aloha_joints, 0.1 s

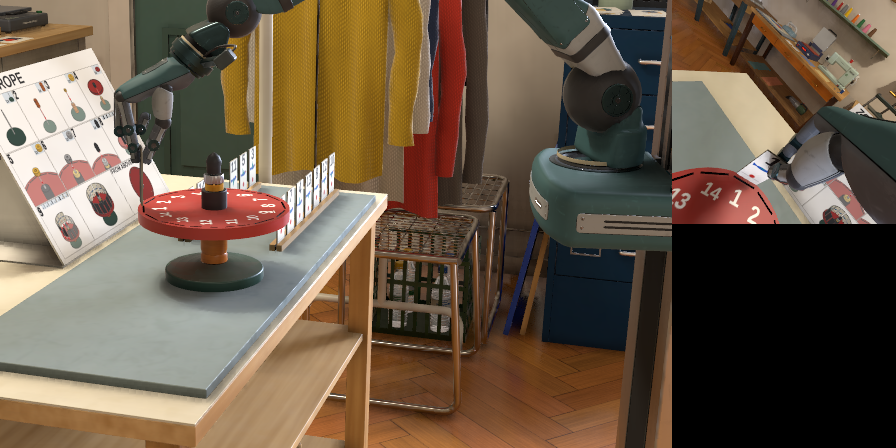R joints -15 35 84 19 7, 718 196 190, 7 9 -99, 98 16 9, 0, tips 15 38 125, 17 52 126, 6 44 69. Torso joints 600. Camera 363 1689 541, 5 -96 -28, -100 -6 2
[-0.262, 0.603, 1.465, 0.337, 0.120, 0.00, 0.015, 0.038, 0.125, 0.017, 0.052, 0.126, 0.006, 0.044, 0.069, 0.600]

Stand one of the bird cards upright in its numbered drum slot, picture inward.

[-0.258, 0.606, 1.460, 0.349, 0.141, 0.00, 0.016, 0.044, 0.123, 0.018, 0.046, 0.124, 0.006, 0.044, 0.069, 0.600]
